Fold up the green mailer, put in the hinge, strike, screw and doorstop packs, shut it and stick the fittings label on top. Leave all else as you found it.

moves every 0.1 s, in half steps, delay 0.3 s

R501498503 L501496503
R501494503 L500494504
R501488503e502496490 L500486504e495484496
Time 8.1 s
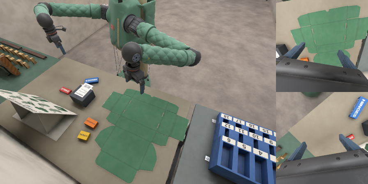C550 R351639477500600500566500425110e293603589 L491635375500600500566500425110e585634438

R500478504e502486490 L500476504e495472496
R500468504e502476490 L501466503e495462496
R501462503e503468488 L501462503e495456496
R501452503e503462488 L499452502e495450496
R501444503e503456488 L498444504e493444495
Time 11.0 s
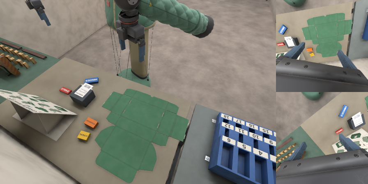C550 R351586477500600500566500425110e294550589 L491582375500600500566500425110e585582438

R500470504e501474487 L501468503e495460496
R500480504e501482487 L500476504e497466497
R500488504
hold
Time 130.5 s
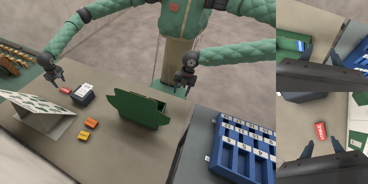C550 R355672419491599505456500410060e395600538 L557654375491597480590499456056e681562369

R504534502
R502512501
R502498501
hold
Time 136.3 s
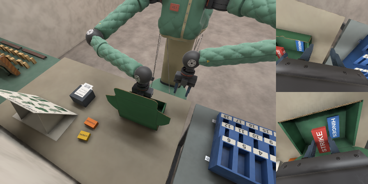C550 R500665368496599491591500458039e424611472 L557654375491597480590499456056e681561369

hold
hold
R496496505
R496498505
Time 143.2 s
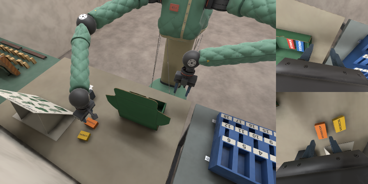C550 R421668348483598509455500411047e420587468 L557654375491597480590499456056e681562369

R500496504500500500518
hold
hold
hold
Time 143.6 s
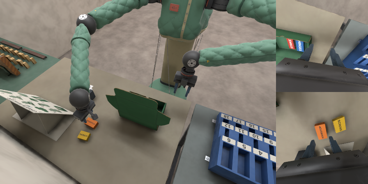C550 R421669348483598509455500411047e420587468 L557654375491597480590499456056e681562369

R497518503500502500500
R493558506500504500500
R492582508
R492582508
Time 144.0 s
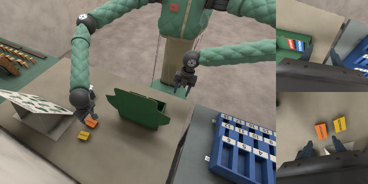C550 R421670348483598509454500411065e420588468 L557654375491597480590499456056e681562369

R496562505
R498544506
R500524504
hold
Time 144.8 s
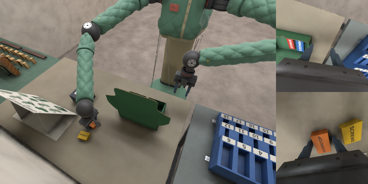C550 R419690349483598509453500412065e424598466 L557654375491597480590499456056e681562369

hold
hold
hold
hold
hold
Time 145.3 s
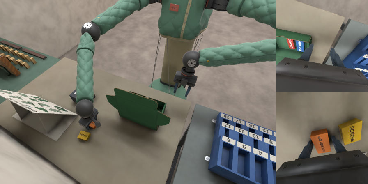C550 R419690349483598509453501412052e424598466 L557654375491597480590499456056e681562369

R501484503500500500495
R502460501
R503432499
R504410502
R506420501
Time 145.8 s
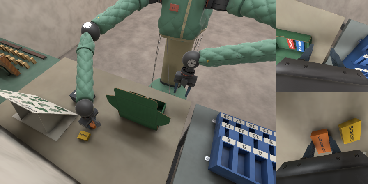C550 R419687349483598509453500412044e423596467 L557654375491597480590499456056e681562369

R504454502
R501490503
hold
hold
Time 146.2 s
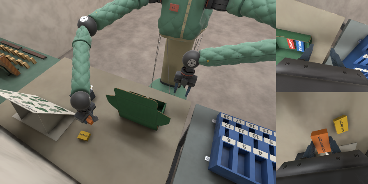C550 R420673349483598509453500412044e420590468 L557654375491597480590499456056e681562369

R501450503
R501400503
R500378504
R500380504
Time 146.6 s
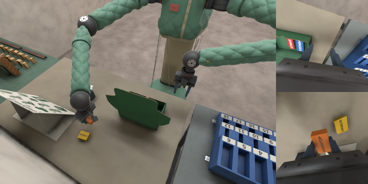C550 R420672349483598510453501412044e420589468 L557654375491598480590499456056e681562369

R501388503500500500500
R505388504
R522398520500494500500
R543412541500486500500
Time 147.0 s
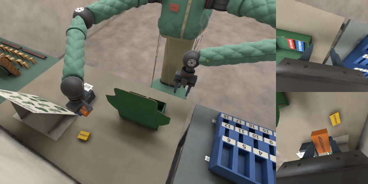C550 R420647349483598509453500412044e417579470 L557654375491597480590499456056e681562369

R563446560500478500500
R576470570500474500500
R583492575501472498500e481502529
R585498574501472498500e484502526
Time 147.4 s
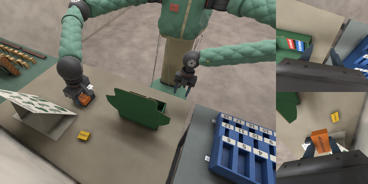C550 R429627356482598507462499407044e412568477 L557654375491597480590499456056e681562369

R585500574501472498500e487504525
R585502574503472499500e489508521
R587500575503472499500e491508516
R588500578501472498500e494504515
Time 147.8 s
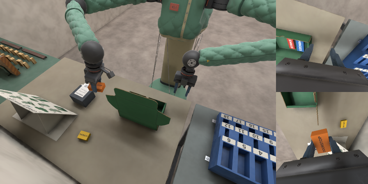C550 R447626372481598503482499402044e406566487 L557654375491597480590499456056e681561369

R586500577501472498500
R588500578500472500500
R585498574500472500500
R584500572503470499500
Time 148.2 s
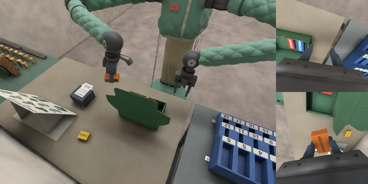C550 R465626388481598499503500400044e403566492 L557654375491597480590499456056e681561369

R576500555503468499500
R565500535501464498500
R542498503500462500500
R521498476500464500500
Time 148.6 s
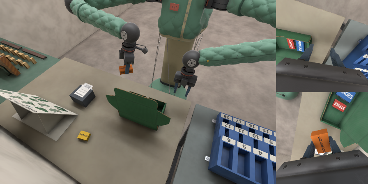C550 R483626402481598495525500403044e403567493 L557654375491597480590499456056e681561369

R505498454501464498500e514498473
R496498444500462500500 Le488502497
R490496437500462500500
R489494436498464499500
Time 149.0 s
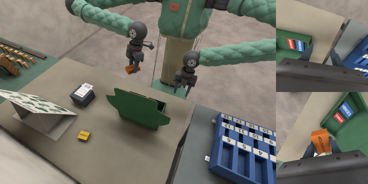C550 R488626399483598491548500412044e405567490 L557654375491597480590499456056e681561369

R489500436498464499500
R488500433498462499500
R489508436500462500500
R490524439499464502500
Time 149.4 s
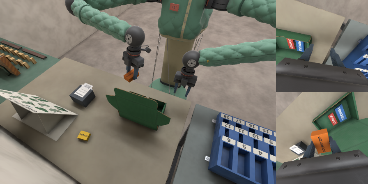C550 R486626385487598487570500429044e407565485 L557654375491597480590499456056e681561369

R491556450497470501500
R494584465498480499500
R496602483498490499500
R497608497
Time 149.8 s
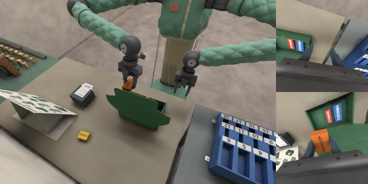C550 R484631370491598484587500451044e411567479 L557654375491597480590499456056e681561369

R498610504
R498602504
R499562502
hold
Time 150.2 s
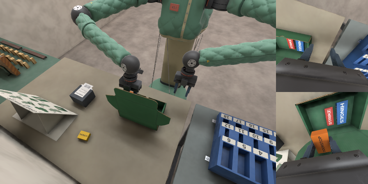C550 R483657367492598483590500457044e413581476 L557654375491597480590499456056e681561369

hold
hold
hold
hold
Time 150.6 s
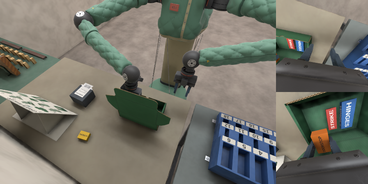C550 R483665366492598483590500457044e414586476 L557654375491597480590499456056e681561369

R495536502
R493574501
R494586499e517542486
R496574498e518534484
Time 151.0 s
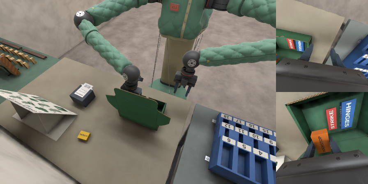C550 R483668366492598483590500457044e414587476 L557654375491597480590499456056e681561369

R498560499e517534486
R500544500e516532489
R498528499e513524490
R499516502e514520489
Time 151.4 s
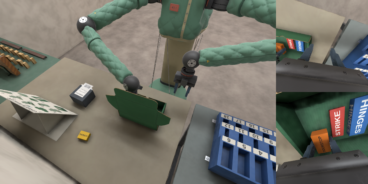C550 R482685366492598483590500457044e416594475 L557654375491597480590499456056e681561369

R499506502
hold
hold
hold
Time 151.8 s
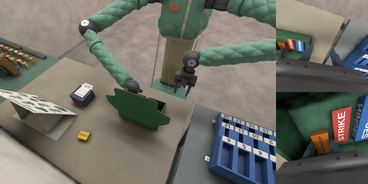C550 R482690365492598483590500457044e418597474 L557654375491597480590499456056e681561369

R499498502500498500510
R499498502500498500508
hold
hold
R498490504
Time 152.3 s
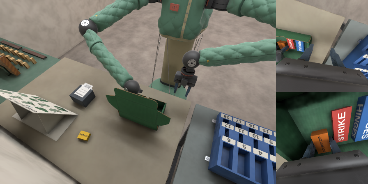C550 R482690365492598483591500458052e418597474 L557654375491597480590499456056e681561369

R499452506
R502408510
R504386511500502500500
R503390512500504500500
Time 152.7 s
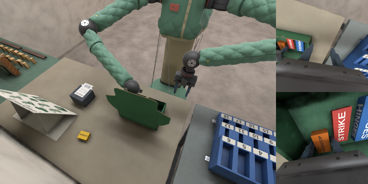C550 R482689365492598483591500458052e418597474 L557654375491597480590499456056e681561369

R500394515500510500500
R496390518500514500500
R497392523501518498500
R493392525501522498500
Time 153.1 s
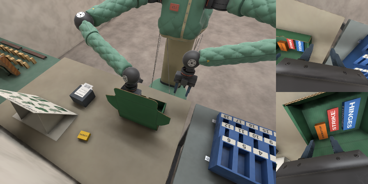C550 R483666367491598483590500456052e414587476 L557654375491597480590499456056e681561369

R492392527500524500500
R494390528500524500500e496450505 Le493504497
R494394528502524501500e497450503
R494392528502526501500e498452504 Le491500496
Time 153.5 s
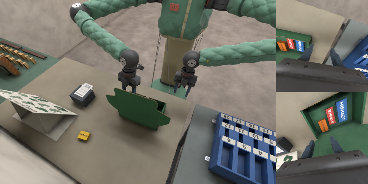C550 R481639372489598484581499441052e410574481 L557654375491597480590499456056e681561369

R494396528501526498500e501456503
R494392528501526498500
R492388527500524500500
R492392527500524500500
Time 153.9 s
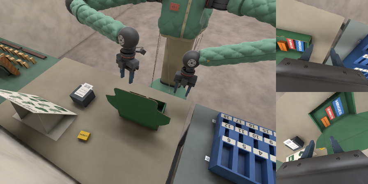C550 R480620377487598487570500429052e408564483 L557654375491597480590499456056e681560369

R492392527500526500500
R490398524502528501500
R473430506503530499500
R455472483501532498500
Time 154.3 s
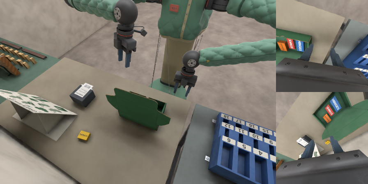C550 R479594383485598489553499415052e408551487 L557654375491597480590499456056e681561369

R443522464500528500500e504512486
R441556455500522500500e504528480
R441572450500518500500e506538476
R442574448499518502500e509542474
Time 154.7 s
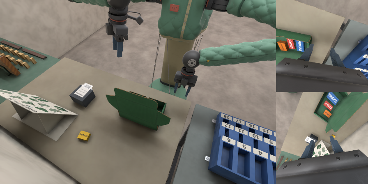C550 R471587380483598494533500406052e408548487 L557654375491597480590499456056e681561369

R444572449499518502500e514540469
R445570450498518499500
R445572450498518499500
R444572449499518502500
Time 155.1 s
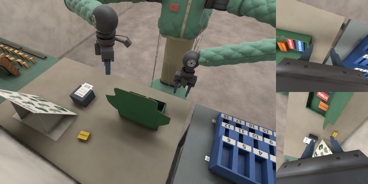C550 R459601370483598497521501402052e409553484 L557654375491598480590499456056e681561369

R444572449499518502500
R444572447497516501500
R444572449497516501500
R444572449498518499500
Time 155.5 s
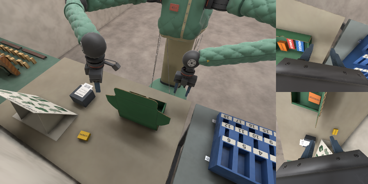C550 R446619357483598500505501400052e412563477 L557654375491597480590499456056e681561369

R444572449500518500500
R446572448499518502500
R444572447497518501500
R444574449497518501500
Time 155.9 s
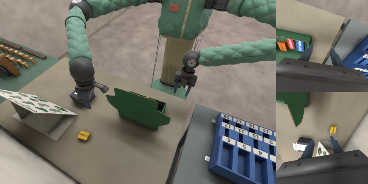C550 R435633347483599502493501400052e416569471 L557654375491597480590499456056e681561369

R447572451497516501500
R450578454499516502500
R460584467499512502500
R473588482497508501500
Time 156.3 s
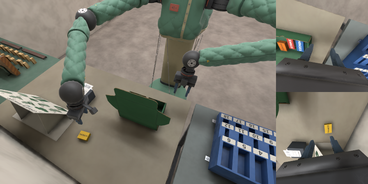C550 R422650335483599504480501402052e424577461 L557654375491597480590499456056e681561369

R487554494
R496516500
hold
hold
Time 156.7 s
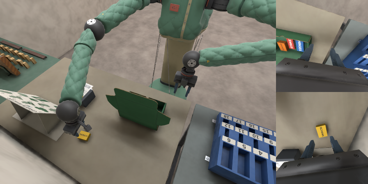C550 R415668328484599506471501404052e435587451 L557654375491598480590500456056e681561369

hold
R501498503
hold
hold
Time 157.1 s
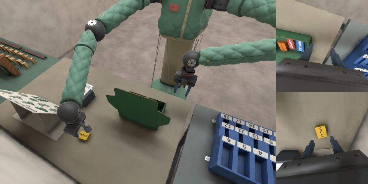C550 R414668328483598505472500404052e436588451 L557654375491597480590499456056e681561369

R498516506500500500513
R495536507
R494546508
R494546508
